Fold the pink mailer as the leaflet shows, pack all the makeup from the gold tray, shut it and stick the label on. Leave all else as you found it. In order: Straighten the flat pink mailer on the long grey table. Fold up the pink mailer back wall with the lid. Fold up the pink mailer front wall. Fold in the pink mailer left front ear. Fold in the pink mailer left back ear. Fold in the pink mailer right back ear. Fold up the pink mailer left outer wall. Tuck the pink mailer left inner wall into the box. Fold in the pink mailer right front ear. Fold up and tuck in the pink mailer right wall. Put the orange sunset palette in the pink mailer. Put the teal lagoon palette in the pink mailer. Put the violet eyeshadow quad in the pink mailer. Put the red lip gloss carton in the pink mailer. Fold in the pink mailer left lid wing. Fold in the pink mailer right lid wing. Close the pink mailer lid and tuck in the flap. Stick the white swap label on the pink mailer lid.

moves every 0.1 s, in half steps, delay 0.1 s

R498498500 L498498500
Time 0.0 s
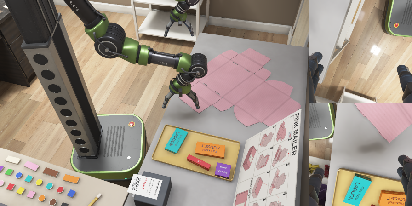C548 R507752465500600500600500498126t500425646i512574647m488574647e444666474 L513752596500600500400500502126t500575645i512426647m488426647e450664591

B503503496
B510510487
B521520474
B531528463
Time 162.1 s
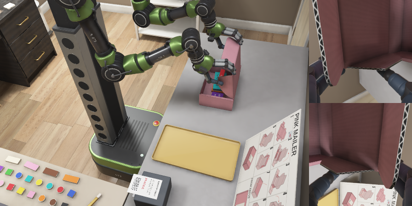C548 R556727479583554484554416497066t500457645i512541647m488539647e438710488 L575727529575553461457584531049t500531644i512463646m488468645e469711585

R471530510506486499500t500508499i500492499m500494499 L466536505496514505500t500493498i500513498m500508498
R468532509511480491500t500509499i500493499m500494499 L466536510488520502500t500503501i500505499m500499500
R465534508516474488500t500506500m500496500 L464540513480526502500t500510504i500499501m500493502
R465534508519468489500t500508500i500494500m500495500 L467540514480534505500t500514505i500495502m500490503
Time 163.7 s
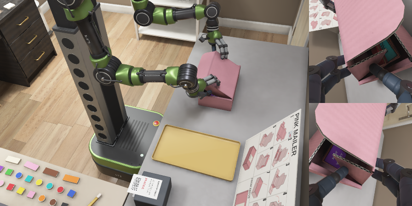C548 R544747484570551550549415518040t500470645i512528646m488526646e431711485 L561747532523551417473585545031t500524644i512473646m488478645e469711589

Lt500502501m500498501
R497496499498498501500 L499496507t500502501i500502500
R496492493496494500500 L500486521499498498500t500502501i500501500m500498500
R493488488496490500500 L498472533499496498500t500501500m500499500
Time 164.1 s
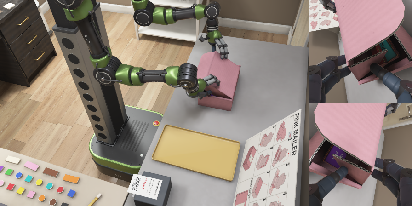C548 R544747484570552550550415519041t500469645i512528646m488526646e431711485 L561747533523552418472585545034t500526645i512472646m488476646e469711589

R491486484495488498500i500499500 L494456542498490497500t500499500i500501500m500501500
R492486486495490498500m500501500 L483442544497484495500t500500499i500499500m500499500
R492490491t500500501 L474426540497480495500t500502500i500497500m500496500
L461418529497476495500i500499500
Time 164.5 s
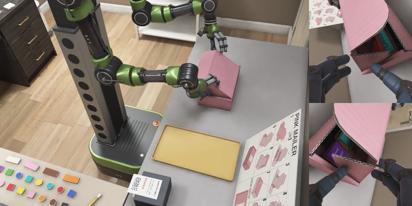C548 R543745482567553552548416524043t500469645i512530647m488526646e433711484 L560739540530550419471586542036t500527645i512472646m488475646e464712591

R496498498500498500500 L451416514500476496500
L439424493501476497500
L435434470502476499500
L433452451503476501500t500499500i500501500m500501500
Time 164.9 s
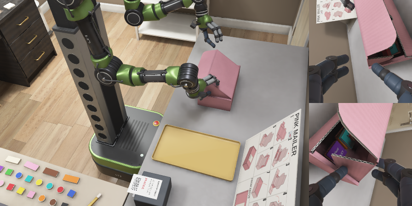C548 R543745481566553553548416525043t500468646i512530647m488527646e433711484 L553727541541550423468586539039t500528645i512472646m488472646e457712592

L436470431504478500500t500494499i500505499m500505499
L441486416506480499500t500498500i500502500m500501500
L445500407506480499500t500492498i500507499m500506499
L452512403506478499500t500503501i500499501m500499501
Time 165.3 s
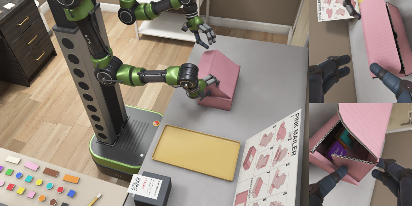C548 R543745481566553553548416525043t500469646i512530647m488527646e433711484 L544723530550552431463585537033t500525645i512474646m488475646e450711595

L456524401508476498500
L464532417508478498500
L477536444505484497500
L489538469501488502500
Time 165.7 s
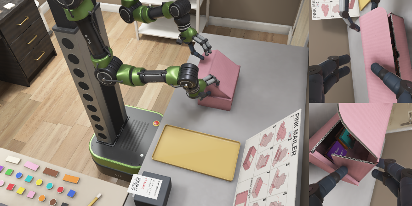C548 R543745481566553553548416525043t500469646i512530647m488527646e433711484 L537727516559554440459584536036t500527645i512474647m488474647e452712597

L498538485500490504500
L505536493498488508500
L513536495498484513500
R511496487498494497500 L514530497498484513500
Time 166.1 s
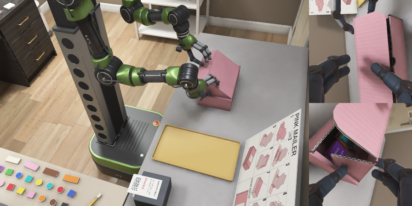C548 R543745481566553553548416525043t500468646i512529647m488527646e433711484 L537733513561556444455583533036t500527645i512474647m488474647e453712597

R532492459493484492500i500501500m500503500
R561492438490474490500i500502500
R584494434487468489500t500500499i500503500m500504500 Lt500502501
R600500446488464486500 Lt500503501
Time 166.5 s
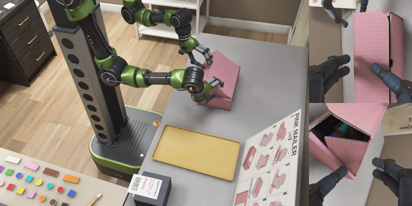C548 R549744475563553557542415532043t500469646i512529646m488529646e439710481 L539736513562559448449581530035t500526645i512474647m488474647e455712595

R608506464488460486500
R606512488489458485500t500499500 L500500500500500500500
R598518516491456484500
R580524544495454482500
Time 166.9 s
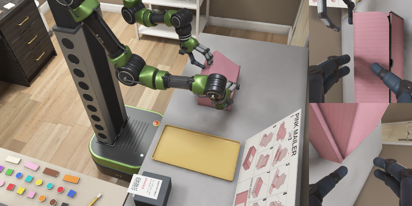C548 R566746470553552567527415545045t500468645i512531646m488531646e458702473 L539736512562559448449580530036t500527645i512474647m488474647e455712595

R561528567498454480500 Lt500503501
R540532579501454481500
R522532584504454482500 Lt500503500
R508530578506454483500
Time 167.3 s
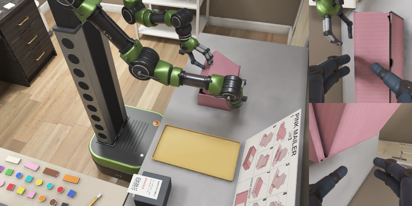C548 R575751480539547579505413549046t500468645i512531646m488531646e472694471 L539736512562559448449580530037t500528646i512474647m488474647e455712595

R496526574508452482500
R492520555507460484500
R492510534
hold
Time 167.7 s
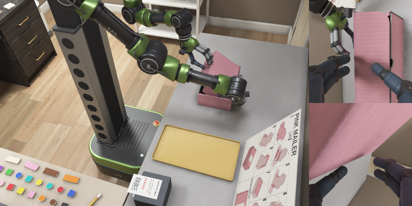C548 R575755492521541589485412544046t500468645i512531646m488531646e482686471 L539736512562559448449580530038t500529645i512474647m488474647e455712595

hold
Lt500501501
hold
R496500500
R491500500
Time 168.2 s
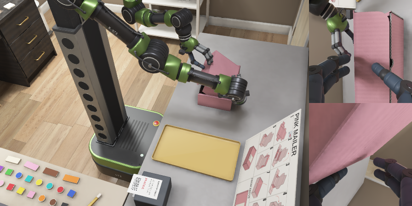C548 R575755493520540589483412544046t500468645i512531646m488531646e483686472 L539736512562559448449580530037t500528646i512474647m488474647e455712595

R486500503 L502502499t500501500
R480498505500502500500 L508508498499496507500
R478496506 L519514496501490513500
L524520493501488518500t500501500
